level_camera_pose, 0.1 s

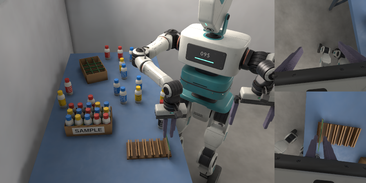R 142 814 769, 0 100 0, -100 0 -7, 20. L 467 706 730, 0 100 0, -99 0 17, 128. Base. Camera 919, 0 60 80, 100 0 0
R536704442500600500400500493020 L617676433500600500401500517128 B500500500

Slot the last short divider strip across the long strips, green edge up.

R535705442500600500400500493020
